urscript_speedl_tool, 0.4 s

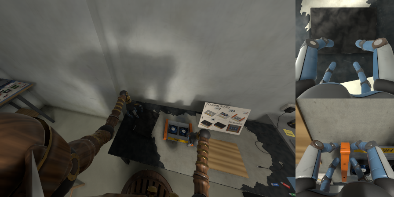R 439 1018 354, 3 99 16, -55 -11 82, 59, tips 0 -40 179, 39 0 178, 0 39 178, -39 0 178. L -126 938 634, 38 91 -18, 28 -30 -91, 100, tips 0 60 179, 59 0 179, 0 -59 179, -59 0 179. Base. Camera 1051, 0 73 68, 100 0 0

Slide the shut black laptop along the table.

speedl(in_tool([-0.010, 0.009, -0.081, 0.00, 0.00, 0.00]), a=5) # right
rq_move(178) # right
set_thumb([0.000, 0.000, 0.000]) # right
set_index([-0.003, 0.000, 0.001]) # right
set_middle([0.000, 0.000, 0.000]) # right
set_ring([0.000, 0.000, 0.000]) # right
speedl(in_tool([0.000, 0.000, 0.000, 0.00, 0.00, 0.00]), a=5) # left
rq_move(125) # left
set_thumb([0.000, 0.000, 0.000]) # left
set_index([0.000, 0.000, 0.000]) # left
set_middle([0.000, 0.000, 0.000]) # left
set_ring([0.000, 0.000, 0.000]) # left
set_base([0.000, 0.000, 0.000])
